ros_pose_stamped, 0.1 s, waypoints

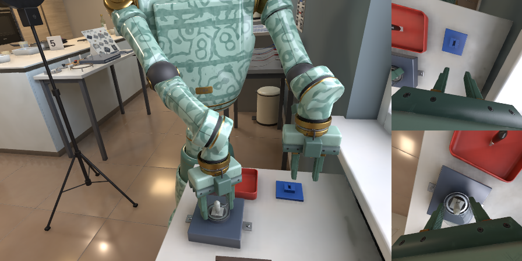R 537 -10 49, 0 0 -100, -36 93 0, 57. L 516 203 108, -1 0 -100, 29 96 0, 36. Base. Camera 979 -44 490, -89 0 -46, 5 100 -9
right_pose: {position: {x: 0.5373, y: -0.0096, z: 0.0491}, orientation: {x: -0.181, y: 0.984, z: 0.001, w: 0.001}}
right_gripper: {position: 0.0572}
left_pose: {position: {x: 0.5157, y: 0.2034, z: 0.1084}, orientation: {x: -0.145, y: -0.989, z: -0.001, w: 0.005}}
left_gripper: {position: 0.0356}
base: {forward: 0.0000, left: 0.0000, turn_left: 0.000}

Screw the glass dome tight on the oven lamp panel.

right_pose: {position: {x: 0.5374, y: -0.0098, z: 0.0491}, orientation: {x: -0.180, y: 0.984, z: 0.001, w: 0.001}}
right_gripper: {position: 0.0510}
left_pose: {position: {x: 0.5166, y: 0.2043, z: 0.1079}, orientation: {x: -0.141, y: -0.990, z: 0.000, w: 0.003}}
base: {forward: 0.0003, left: -0.0002, turn_left: 0.000}
